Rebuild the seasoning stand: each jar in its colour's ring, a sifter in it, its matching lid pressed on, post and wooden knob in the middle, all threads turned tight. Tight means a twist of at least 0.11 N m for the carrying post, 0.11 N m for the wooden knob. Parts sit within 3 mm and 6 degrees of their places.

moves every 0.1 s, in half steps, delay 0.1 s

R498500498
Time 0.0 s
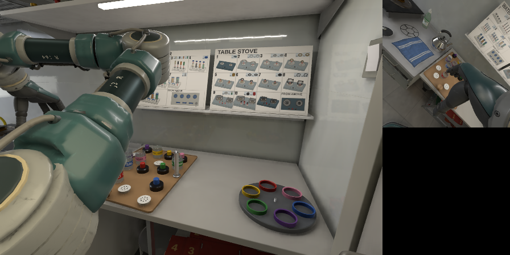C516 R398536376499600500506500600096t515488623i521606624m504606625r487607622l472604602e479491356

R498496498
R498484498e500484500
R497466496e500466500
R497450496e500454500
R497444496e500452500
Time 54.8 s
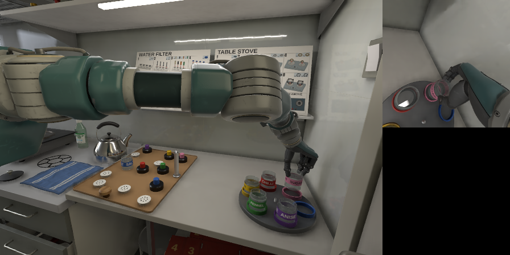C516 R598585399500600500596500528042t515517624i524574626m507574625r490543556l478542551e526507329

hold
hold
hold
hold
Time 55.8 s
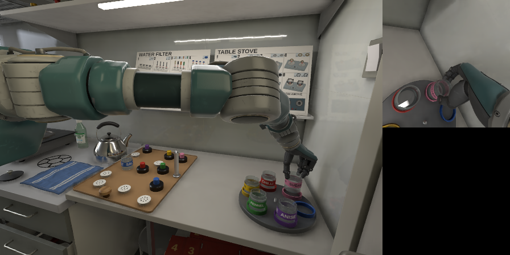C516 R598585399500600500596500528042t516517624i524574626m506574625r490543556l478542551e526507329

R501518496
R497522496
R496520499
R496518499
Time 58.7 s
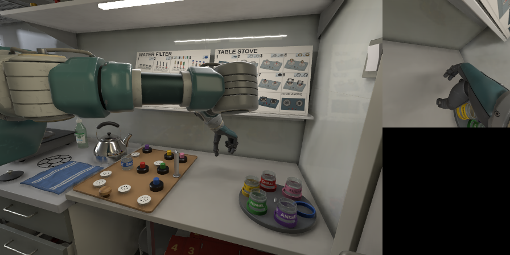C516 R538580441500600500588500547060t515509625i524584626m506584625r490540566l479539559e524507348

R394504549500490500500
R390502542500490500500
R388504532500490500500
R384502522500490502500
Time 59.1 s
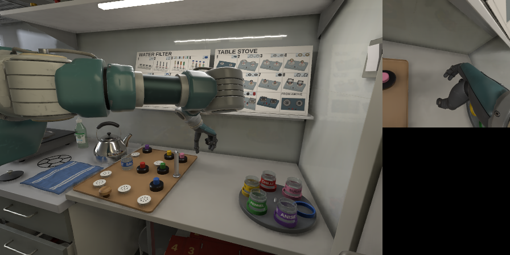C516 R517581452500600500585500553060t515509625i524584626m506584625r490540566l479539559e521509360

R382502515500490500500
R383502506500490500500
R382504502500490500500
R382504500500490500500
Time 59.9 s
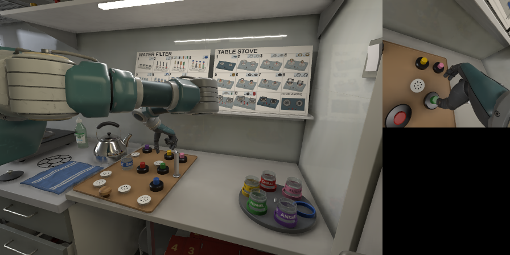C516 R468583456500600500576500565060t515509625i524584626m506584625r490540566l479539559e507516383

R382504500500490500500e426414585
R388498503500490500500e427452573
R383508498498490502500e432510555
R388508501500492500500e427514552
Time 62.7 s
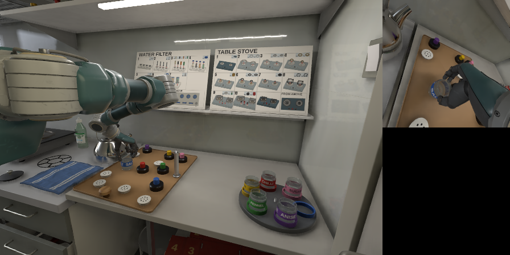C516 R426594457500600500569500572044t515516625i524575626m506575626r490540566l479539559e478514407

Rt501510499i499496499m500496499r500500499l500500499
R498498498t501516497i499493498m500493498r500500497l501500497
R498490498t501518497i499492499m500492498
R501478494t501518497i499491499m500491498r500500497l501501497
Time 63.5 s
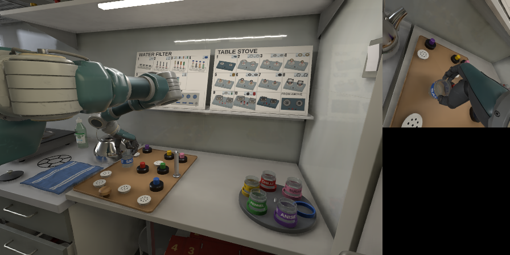C516 R430586451500600500571500570042t515517624i524574625m506574625r490540560l479540554e486509403

R569476410500528498500r500501497l500501498e563486458
R578486414500532498500e565496451
R586484425498532498500e568490445
R594488433498532500500r499501499l500501499e572492434
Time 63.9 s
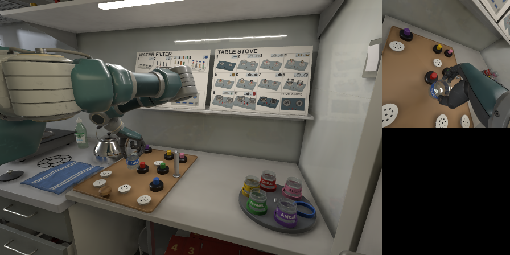C516 R445582433500600501584500555042t515517624i524574625m506574625r491541557l479541552e499507393

R601488444498532500500e574492423
R604490449500534498500
R607490457500534498500r500502499l500500499e563488413
R606488461500532498500
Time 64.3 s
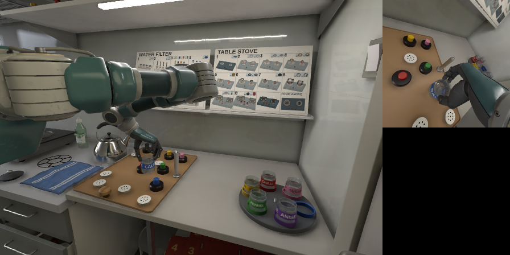C516 R463580423500600500593500537042t515517624i524574625m506574625r490541557l478542551e510505381

R609488463500532500500
R609488463500532500500
R609488463500532498500e541492402
R609488463500532498500e530490408
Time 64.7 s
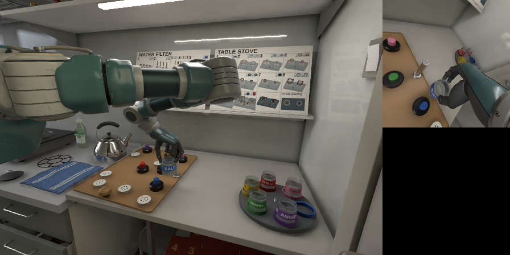C516 R485578415499600501599501515042t515517624i524574625m506574625r490543556l478542551e520504362

R607490463500532498500
R607490463500532500500
R609488463500532500500
R609488463500532498500
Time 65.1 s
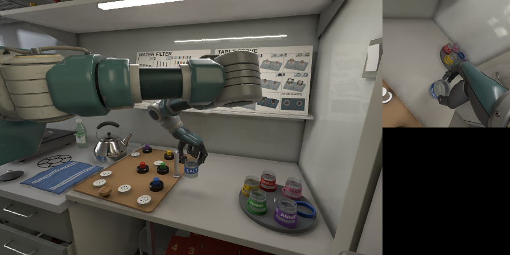C516 R510576407499600500600501490042t515517624i524574625m506574625r490543556l478542551e526503339

R609488463500532498500
R609488463500532498500
R609488463500532498500
R609488463500532498500e499498465
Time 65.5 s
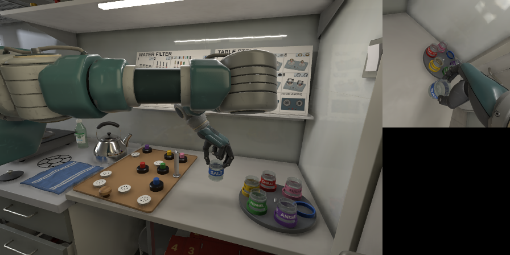C516 R530574400499600500596501471042t515517624i524574625m506574625r490543556l478542551e526504330

R609488463500532498500e497498474
R609488463500532498500e498498482
R607488463500532498500e500502490
R607486463502532498500e500500500
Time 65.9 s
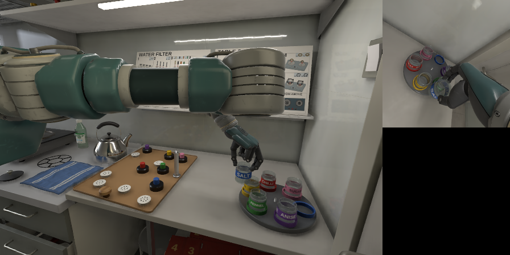C516 R555572391500600500585500448042t515517624i524574625m506574625r490543556l478542551e526504324

R607488463502532498500e500496510
R609490463500532498500
R609500463500530498500
R603514466500530498500
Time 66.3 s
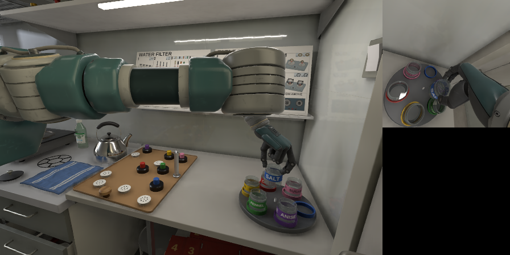C516 R577570384500600500572500430042t515517624i524574625m506574625r490543556l478542551e526504328

R589540469500524498500
R568562475500518498500
R539566484500510498500
R515552493t502518497
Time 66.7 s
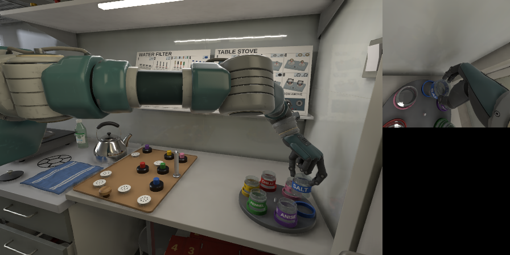C516 R595580378499600500560500420042t515517624i524574625m506574625r490543556l478542551e526508338

R500528498
hold
hold
hold
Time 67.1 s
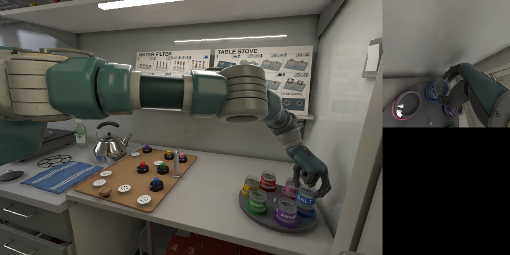C516 R596585378500600500559500419042t515517624i524574625m506574625r490543556l478542551e526509340

hold
hold
R494496499
hold
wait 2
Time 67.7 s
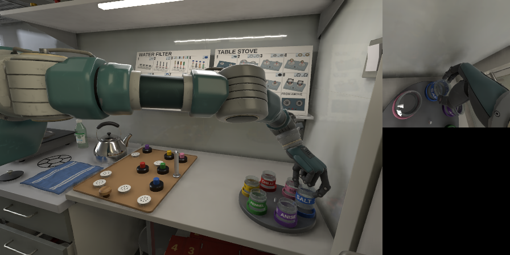C516 R596585378500600500559500420042t515517624i524574625m506574625r490543556l478542551e526509340

R497502495
R496510491
R494516491
R495520495e497504515
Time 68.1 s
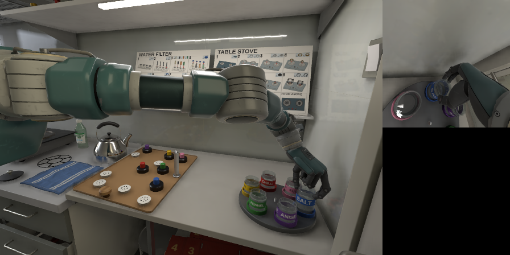C516 R596587377500600500559500420042t515517624i524574625m506574625r490543556l478542551e526510339

R496520499
R496518499
hold
hold
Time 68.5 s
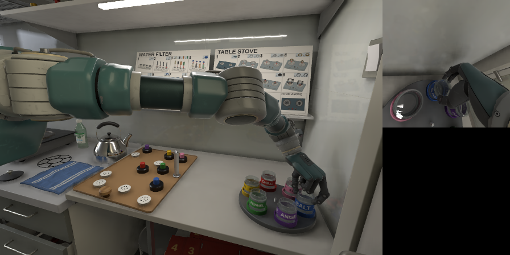C516 R596591377500600500559500420042t516517624i524574625m506574625r490543556l478542551e525511342

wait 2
Rt500509499i499496500m500496499
R495496497t500499500i500499500m500499500
R495494497i500501500m500501500
R496490499t500499500i500501500m500502500
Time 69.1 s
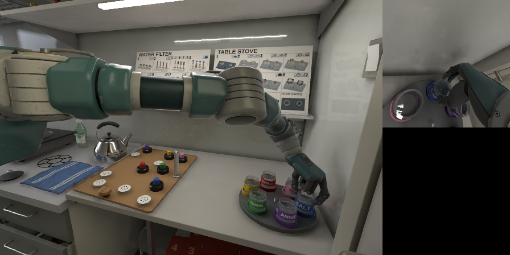C516 R595591377500600500559500420044t516515625i524574626m506574625r490543556l478542551e525510341

R494476501t500499500i500502500m500503500
R487460505t500498500i500503500m500503500
R465444520500496500500t500494500i500508500m500507500r500498504l500499503
R442438537500490500500t499496500r500499503
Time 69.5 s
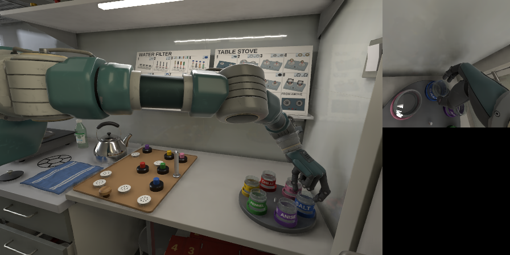C516 R595587377500600500559500419048t516514625i524577626m506577626r490543556l478542551e526509340

R423446551500484500500i499504500r500498507l501498506
R412464557500480500500r500500504l501499503
R405480563500478502500r500500504
R403486563500476502500r500500502l500500502e498490511
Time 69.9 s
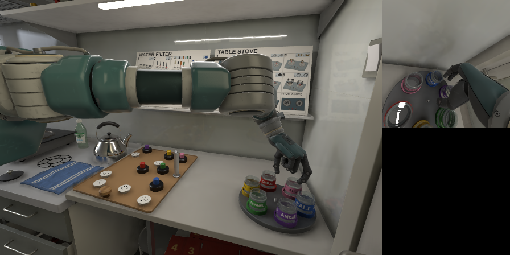C516 R582577387501600500567499426058t515510625i524583626m506583625r490541562l478540556e526505335

R403490563500476500500r500500502e498490519
R403490563500476500500e497490525
R403490563500478502500r500499501l500500502e496496531
R405488563500478502500r500499501e495490542
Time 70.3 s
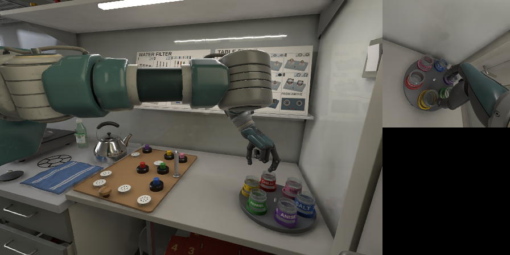C516 R563575400501600500578499438058t515510625i524583626m506583625r490541565l478540558e526503338

R405490563500476500500r500499501l501500501e493490544
R403490563500476500500
R403492561500476502500
R403490561500478502500
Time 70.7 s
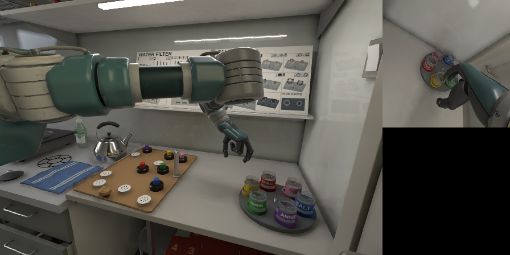C516 R544573413501600500587499451058t515510625i524583626m506583625r490540566l479540559e525501346

R403490561500478500500
R403490561500476500500e479490564
R400490560500476500500
R402488558500476500500
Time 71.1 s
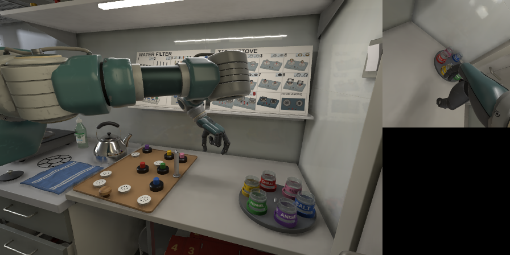C516 R525571426500600500594500466058t515510625i524583626m506583625r490540566l479540559e521501358

R400490558500476502500
R402490558500478502500e465496567
R402490558500478500500e459490568
R400490558500476500500e455494569
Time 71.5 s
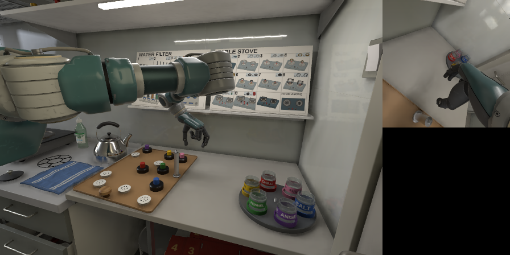C516 R503569440500600500599500483058t515510625i524583626m506583625r490540566l479540559e513499375

R400490558502476500500e452498565
R402490558502476500500e448498564
R401496556500478500500e444502563
R401502556500478502500e439504562
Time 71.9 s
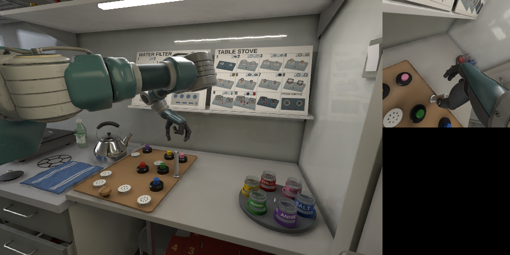C516 R484568452501600500600499500058t515510625i524583626m506583625r490540566l479540559e503498389

R407526552500476502500
R418550548500476500500
R438578536502476500500
R460596523502478500500e468550523
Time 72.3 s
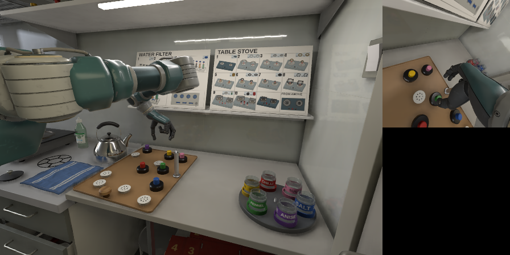C516 R468572462500600499599500514058t515510625i524583626m506583625r490540566l479540559e494501397

R481608508502482500500e480552512
R492604502500486500500
R495584497
R498556498
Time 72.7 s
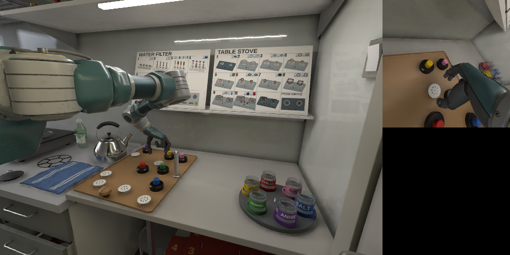C516 R463593466500600500596500527058t515510625i524583626m506583625r490540566l479540559e488512401

R498528498
hold
hold
hold
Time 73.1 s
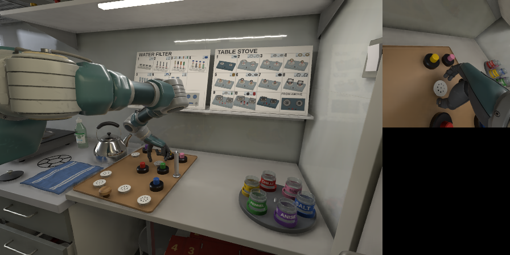C516 R463601465500600500596500528058t515510625i524583626m506583625r490540566l479540559e487517401

hold
hold
R500498498
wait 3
R496514501t500505500i500496500m500495500
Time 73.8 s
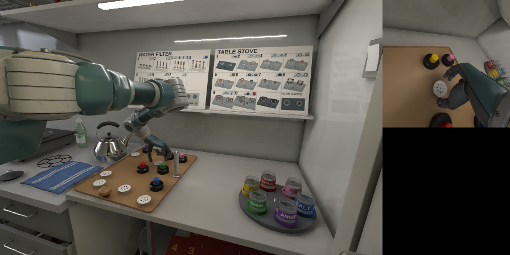C516 R463601465500600500596500528058t515510625i524583626m506583625r490540566l479540559e487516401

R496526501
R496528501i500496500m500495500
R498516500t500504500i500495500m500495500
R498506498t500504500i500495500m500495500
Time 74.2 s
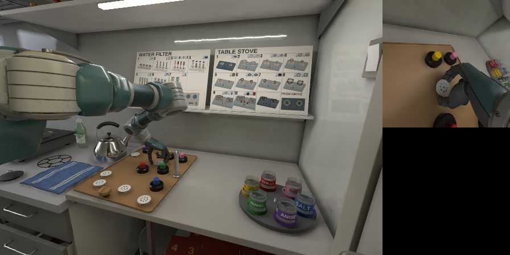C516 R463605466500600499596500528047t515515625i524578626m506577626r490540566l479540559e486520402

Rt500504500i500494500m500495500
Rt500499500i500494500m501500500
Rt500503499i500498499m500499499
Rt500509499i500498499m500497499r500500498l500500498
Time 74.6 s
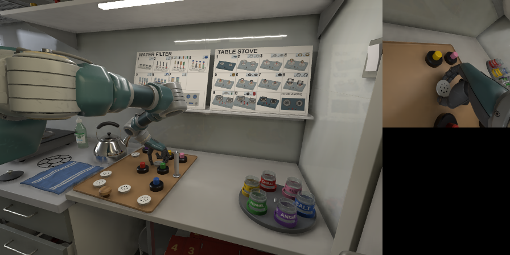C516 R463605466500600500596500528044t515515625i524573626m506574625r490540566l479540559e486520402

Rt501510499m500496499r500500497
R500492498i499497499r500500497l500500497
R500478498i499496499r500500497
R504450497502502500500r500500497l501501498e514466497
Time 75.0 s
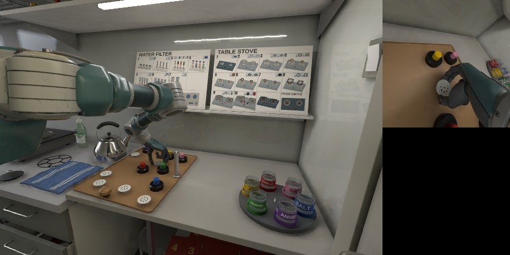C516 R463604466500600500596500528043t515517624i524575625m506574625r490540562l479540556e486519401

R511424492502506500500i500496500r500500497l501501498e525452491
R531410483500512500500e535446482
R552414475498518500500m500496499r500501498l500500498e543452472
R575432466498524500500e551462463
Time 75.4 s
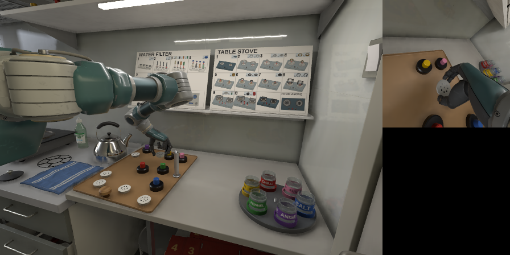C516 R467590464500600500597500522043t515517624i524574625m506574625r490540560l479541554e491511400

R589456459500526500500e560478453
R598478453500526500500r499501499l500501499e558488447
R602488452500526500500
R602496452500526498500
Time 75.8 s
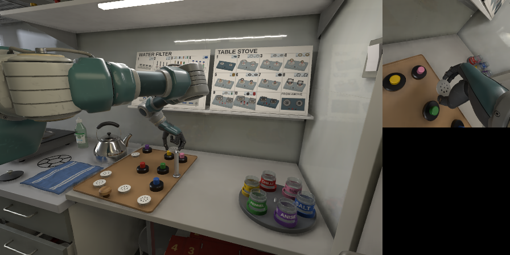C516 R486582455500600501600500505043t515517624i524574625m506574625r490541558l478541553e502505390

R600500452500526498500
R600498452500524500500
R600496452500524500500
R602496452500526498500
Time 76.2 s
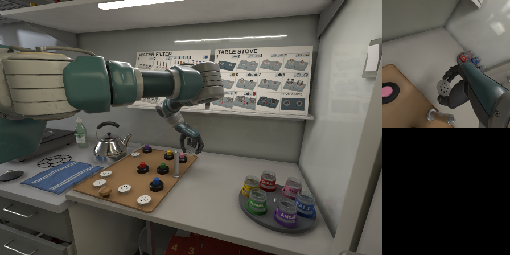C516 R509582444500600500599501485043t515517624i524574625m506574625r490541558l478542553e514506375

R600496450500526498500
R599498448500526500500
R597498445500526500500
R595498439500526498500
